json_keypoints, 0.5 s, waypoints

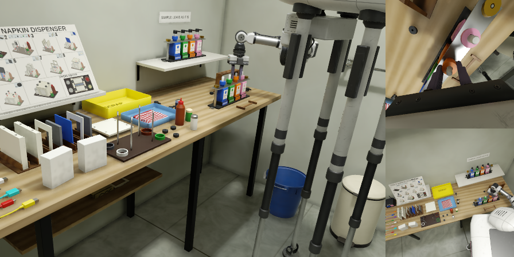R 665 -87 140, 0 0 -100, -45 -89 0, 32. Base. Camera -704 1291 581, 72 -58 -38, -60 -80 8
{"arm": {"points": [665.2, -87.3, 259.9, 677.0, -63.6, 140.0, 653.2, -110.3, 139.9]}, "base": [0.0, 0.0, 0.000]}

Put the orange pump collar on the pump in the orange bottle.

{"arm": {"points": [665.1, -87.7, 256.6, 675.5, -88.2, 136.7, 655.6, -86.8, 136.6]}, "base": [0.1, -0.1, 0.000]}
